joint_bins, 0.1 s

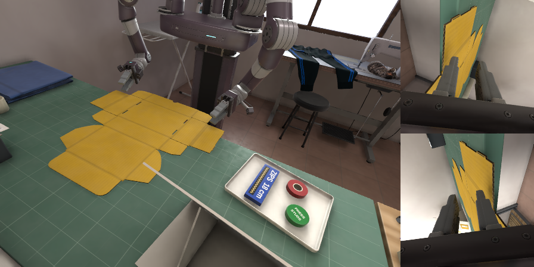R joints 44 50 94 54 -54 -84 -103, 367 -231 802, 93 23 -28, -28 -2 -96, 30. L joints 40 66 67 81 -50 -95 -113, 359 213 803, 93 -22 -29, 29 0 96, 30. Torso joints 759. Base. Camera 993 407 1233, -74 -28 -62, -44 89 12

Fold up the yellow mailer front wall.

146 159 108 105 91 125 136 81 150 150 116 105 90 135 135 81 128 128 128 128
